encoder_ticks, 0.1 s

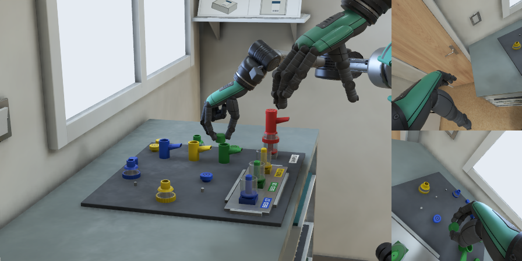R joints 78 70 -63 119 -122 81 -123, 508 -270 121, 0 -1 -100, 99 -17 1, 17, tips 15 30 124, 24 62 126, 6 63 125, -10 40 61, -21 40 55. L joints 110 68 -57 116 86 -104 46, 422 265 336, -1 0 -100, -100 -3 1, 96, tips 15 12 123, 21 -106 124, 4 -106 125, -13 -107 122, -28 -104 102. Torso joints 259. Base. Camera 678 1174 553, -7 -96 -28, -100 8 -2
2937,2841,1326,3406,656,2970,650,17,15,30,124,24,62,126,6,63,125,-10,40,61,-21,40,55,3295,2822,1396,3368,3032,860,2576,96,15,12,123,21,-106,124,4,-106,125,-13,-107,122,-28,-104,102,259,0,0,2048

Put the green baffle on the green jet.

2951,2847,1350,3480,727,2966,581,2,17,43,121,23,55,124,6,57,123,-10,41,58,-21,40,53,3295,2822,1396,3368,3032,860,2576,96,15,12,123,21,-106,124,4,-106,125,-13,-107,122,-28,-104,102,259,0,0,2048
